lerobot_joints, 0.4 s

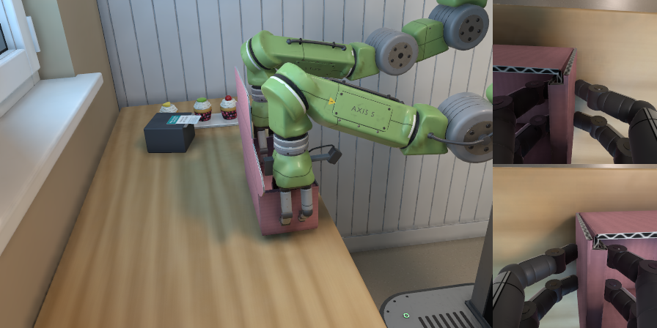R joints -7 -1 65 39 49 -129 -37, 549 -131 842, -1 5 -100, -2 100 5, 3, tips 18 -2 142, 18 18 142, -18 17 142, -18 -2 142. L joints -8 8 40 64 60 -144 -22, 546 123 842, -1 -5 -100, -2 100 -5, 4, tips 18 5 142, 18 -15 141, -18 -16 141, -18 4 141. Torso joints 686. Base. Camera 684 813 1326, -8 -88 -46, -99 12 -6
{"right_j1.pos": -6.6, "right_j2.pos": -0.7, "right_j3.pos": 64.8, "right_j4.pos": 38.7, "right_j5.pos": 49.2, "right_j6.pos": -129.0, "right_j7.pos": -37.5, "right_grip.pos": 3, "right_thumb_x.pos": 18.2, "right_thumb_y.pos": -1.9, "right_thumb_z.pos": 142.3, "right_index_x.pos": 18.4, "right_index_y.pos": 17.6, "right_index_z.pos": 141.8, "right_middle_x.pos": -18.4, "right_middle_y.pos": 17.3, "right_middle_z.pos": 141.9, "right_ring_x.pos": -18.4, "right_ring_y.pos": -2.0, "right_ring_z.pos": 142.4, "left_j1.pos": -7.7, "left_j2.pos": 7.6, "left_j3.pos": 39.7, "left_j4.pos": 64.0, "left_j5.pos": 60.4, "left_j6.pos": -144.4, "left_j7.pos": -22.5, "left_grip.pos": 3, "left_thumb_x.pos": 18.2, "left_thumb_y.pos": 4.5, "left_thumb_z.pos": 141.6, "left_index_x.pos": 18.4, "left_index_y.pos": -15.3, "left_index_z.pos": 141.5, "left_middle_x.pos": -18.4, "left_middle_y.pos": -15.5, "left_middle_z.pos": 141.4, "left_ring_x.pos": -18.4, "left_ring_y.pos": 4.0, "left_ring_z.pos": 141.4, "t1.pos": 685.8, "forward.pos": 0.0, "left.pos": 0.0, "turn_left.pos": 0.0}

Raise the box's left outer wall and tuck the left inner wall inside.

{"right_j1.pos": -7.1, "right_j2.pos": 0.2, "right_j3.pos": 64.1, "right_j4.pos": 38.4, "right_j5.pos": 48.7, "right_j6.pos": -128.0, "right_j7.pos": -37.1, "right_grip.pos": 0, "right_thumb_x.pos": 18.2, "right_thumb_y.pos": 16.0, "right_thumb_z.pos": 130.3, "right_index_x.pos": 18.4, "right_index_y.pos": -3.2, "right_index_z.pos": 133.0, "right_middle_x.pos": -18.4, "right_middle_y.pos": -4.6, "right_middle_z.pos": 132.0, "right_ring_x.pos": -18.4, "right_ring_y.pos": 25.9, "right_ring_z.pos": 122.3, "left_j1.pos": -7.3, "left_j2.pos": 9.5, "left_j3.pos": 38.3, "left_j4.pos": 63.3, "left_j5.pos": 59.6, "left_j6.pos": -143.2, "left_j7.pos": -25.0, "left_grip.pos": 0, "left_thumb_x.pos": 18.2, "left_thumb_y.pos": -11.1, "left_thumb_z.pos": 131.5, "left_index_x.pos": 18.4, "left_index_y.pos": -0.8, "left_index_z.pos": 136.6, "left_middle_x.pos": -18.4, "left_middle_y.pos": 0.1, "left_middle_z.pos": 135.5, "left_ring_x.pos": -18.4, "left_ring_y.pos": -20.3, "left_ring_z.pos": 124.4, "t1.pos": 685.9, "forward.pos": 0.0, "left.pos": 0.1, "turn_left.pos": 0.0}
